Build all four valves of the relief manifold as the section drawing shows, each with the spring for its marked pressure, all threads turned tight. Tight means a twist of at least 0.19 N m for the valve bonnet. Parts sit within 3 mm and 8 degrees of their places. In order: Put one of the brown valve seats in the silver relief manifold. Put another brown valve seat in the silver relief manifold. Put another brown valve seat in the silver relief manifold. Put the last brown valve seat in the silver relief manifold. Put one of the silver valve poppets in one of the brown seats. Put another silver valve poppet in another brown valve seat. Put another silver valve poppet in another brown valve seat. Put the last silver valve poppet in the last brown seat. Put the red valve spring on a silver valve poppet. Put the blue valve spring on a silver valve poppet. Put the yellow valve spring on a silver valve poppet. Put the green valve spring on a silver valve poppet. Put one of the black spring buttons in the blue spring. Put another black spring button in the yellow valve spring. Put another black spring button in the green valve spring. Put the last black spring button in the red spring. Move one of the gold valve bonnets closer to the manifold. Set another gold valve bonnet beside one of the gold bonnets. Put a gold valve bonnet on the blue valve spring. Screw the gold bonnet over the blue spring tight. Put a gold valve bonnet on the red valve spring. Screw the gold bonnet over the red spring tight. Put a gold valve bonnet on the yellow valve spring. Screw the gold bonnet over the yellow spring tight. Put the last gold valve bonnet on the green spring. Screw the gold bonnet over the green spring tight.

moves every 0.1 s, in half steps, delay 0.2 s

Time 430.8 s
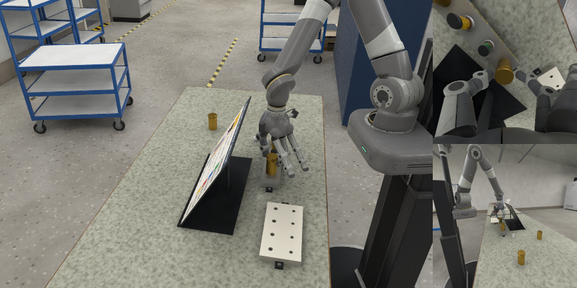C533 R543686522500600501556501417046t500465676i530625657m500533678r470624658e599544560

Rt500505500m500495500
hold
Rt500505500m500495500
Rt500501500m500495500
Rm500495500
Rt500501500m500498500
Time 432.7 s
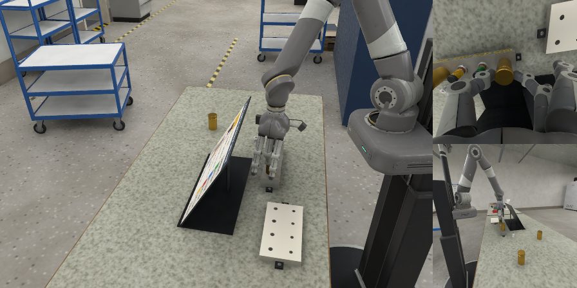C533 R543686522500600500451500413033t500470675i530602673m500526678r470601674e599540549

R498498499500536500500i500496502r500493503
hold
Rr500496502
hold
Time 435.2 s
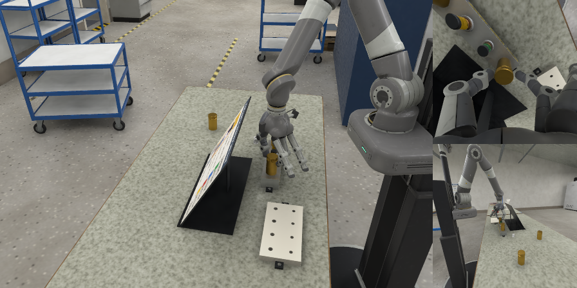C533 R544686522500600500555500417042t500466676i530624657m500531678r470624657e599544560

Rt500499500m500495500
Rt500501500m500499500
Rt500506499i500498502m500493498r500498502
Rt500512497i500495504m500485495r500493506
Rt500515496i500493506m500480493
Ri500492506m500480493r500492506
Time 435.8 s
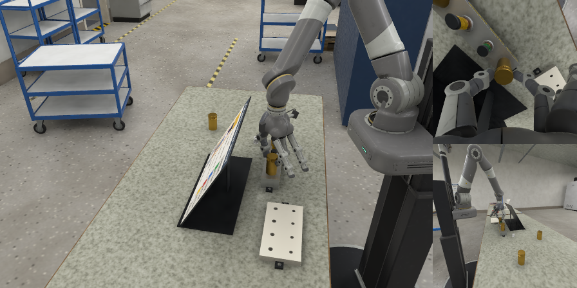C533 R544686522500600500555500416036t500467676i530624657m500527678r470624657e599544560

R500500500500524500500t500514496i500492506m500479493r500492506
R500500500500564500500i500492506r500492506
R500500500500590500500i500492505r500492505
R500500500500600500500i500492505r500492505e497488470
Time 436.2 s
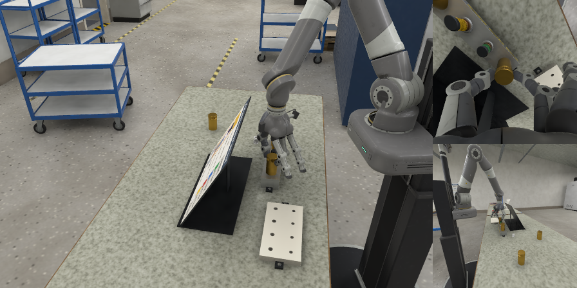C533 R544686522500600500548500413033t500469676i530616664m500526678r470616664e599544559

R500500500500600500500i500492505r500492505
R500500500500600500500i500492504r500492505
R500500500500600500500i500492504r500492505
R499500502500598500500i500493504r500494503
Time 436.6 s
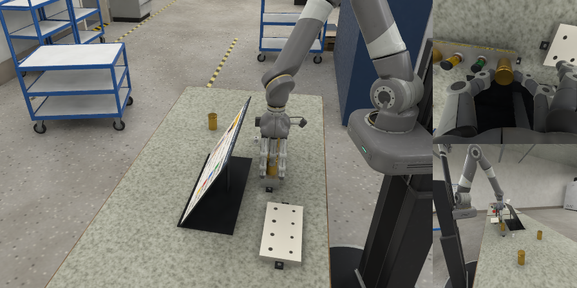C533 R543686522500600500477500403033t500469676i530607670m500526678r470606671e599541552

R500500500500576500500
R500500500500536500500i500496503
Ri500496502r500498501
hold
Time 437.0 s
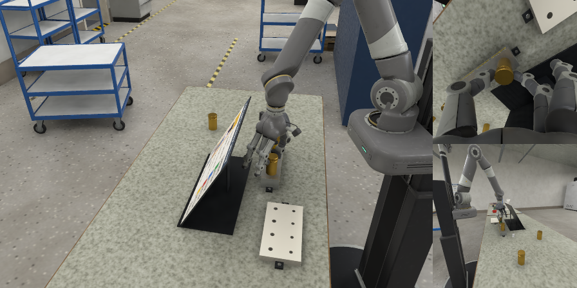C533 R543686522500600500420500441033t500469676i530598674m500526678r470598675e598538544

hold
Rt500507498i500501500m500489497
R500500500500498500500t500501500m500499500r500501499
Rt500498500m500501500
R500500500500490500500t500497500m500503500
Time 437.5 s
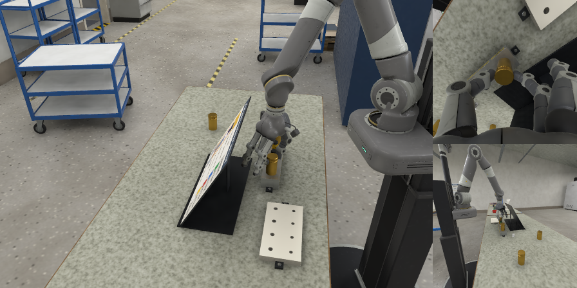C533 R543686522500600500418500443033t500469676i530595676m500526678r470596676e598538544

R500500500500456500500t500496500m500503500
R501500498500420500500t500496500i500508496m500506500r500508496e502510532
R501500498500404500500t500496500i500516491r500515491
R500500500500402500500t500499500i500521487r500516490
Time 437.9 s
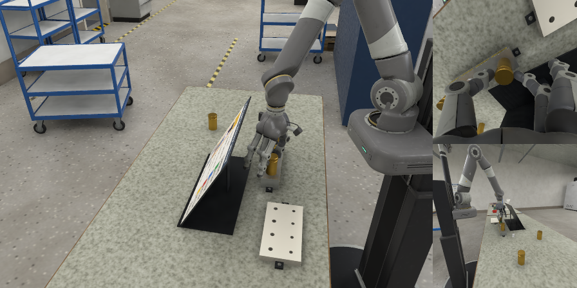C533 R543686522500600500434500425041t500466676i530596676m500529678r470597675e599539545

R500500500500402500500i500519487r500516489
R502500501500402500500t500501500r500512492
R502500501500404500500i500508493r500509494
R500500500500410500500r500507495e499518537
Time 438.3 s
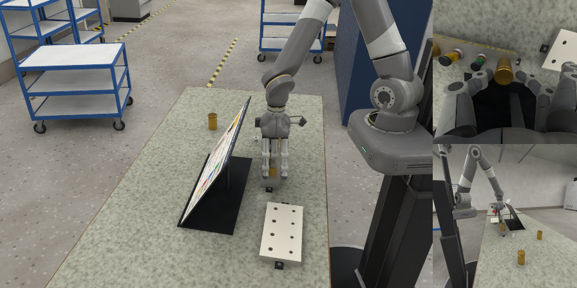C533 R543686522500600500495500400047t500463676i530616664m500534678r470613666e599541553

R500500500500444500500i500503497
R500500500i500505496r500502498
hold
Ri500504496r500502498
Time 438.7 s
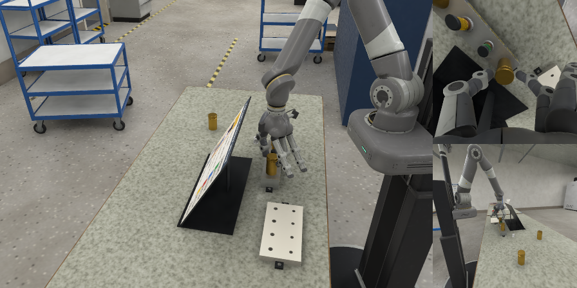C533 R543686523500600500555500416047t500464676i530621661m500534678r470623659e599545560

Rt500504500i500501499m500495500
Rt500505500m500494500
Rt500505500
Rt500505500m500494500
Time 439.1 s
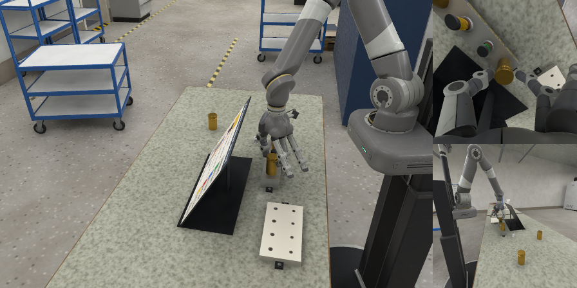C533 R544686522500600500554500416043t500465676i530625656m500532678r470622659e599545560

Rt500499500m500494500
Rt500501500m500499500
Rt500506498i500497502m500492497r500501499
Rt500512497i500493506m500485495r500498502
R500500500500506500500t500515495i500493506m500479492r500493505
R500500500500542500500t500514496i500492506r500491507
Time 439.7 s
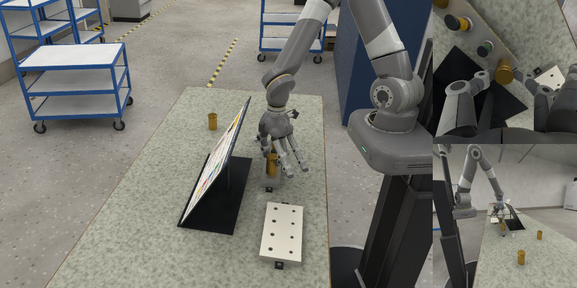C533 R544686522500600500554500416036t500468676i530624657m500527679r470622659e599544560

R500500500500580500500t500514496i500492506m500479493r500492506
R498498499500596500500i500492506r500496503
R500498500500600500500i500492505r500499501e499486467
R500498500500598500500i500492505
